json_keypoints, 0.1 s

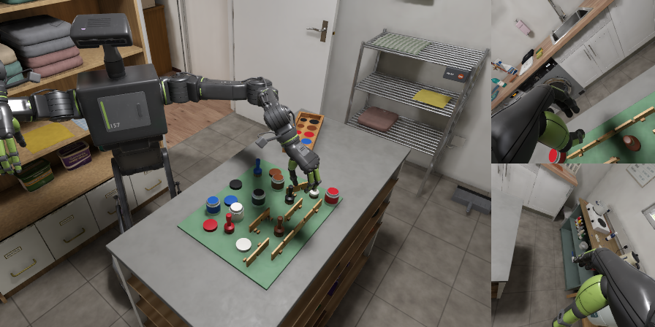R 411 -271 381, 0 0 -100, 100 0 0, 96, tips 15 -12 123, 21 106 124, 4 106 125, -13 107 122, -28 104 102. L 608 474 218, 6 4 -100, -86 -50 -7, 29, tips 15 -25 124, 24 -68 125, 6 -69 125, -10 -40 67, -22 -39 60. Base. Camera 1272 53 908, -74 26 -62, 34 94 0
{"right": {"points": [411.4, -270.5, 501.2, 353.1, -270.5, 381.3, 469.1, -270.5, 381.0], "thumb": [14.9, -12.0, 123.1], "index": [21.1, 105.6, 124.2], "middle": [3.9, 106.3, 125.3], "ring": [-12.5, 106.7, 121.6], "little": [-28.1, 104.4, 102.2]}, "left": {"points": [600.2, 469.2, 337.6, 586.9, 461.5, 216.1, 628.7, 485.8, 219.7], "thumb": [15.0, -24.8, 124.1], "index": [23.8, -68.1, 124.9], "middle": [5.8, -68.7, 124.9], "ring": [-9.9, -40.1, 66.6], "little": [-21.5, -39.1, 60.1]}, "base": [0.0, 0.0, 0.000]}

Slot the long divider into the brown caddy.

{"right": {"points": [411.7, -270.9, 500.7, 353.5, -270.8, 380.8, 469.5, -270.8, 380.6]}, "left": {"points": [602.0, 476.6, 286.1, 589.8, 468.6, 164.6, 631.2, 493.4, 168.4], "thumb": [15.2, -24.8, 124.1], "index": [23.8, -68.2, 124.9], "middle": [5.8, -68.9, 124.9], "ring": [-10.0, -40.9, 66.2], "little": [-21.3, -39.1, 60.2]}, "base": [0.0, -0.1, 0.000]}
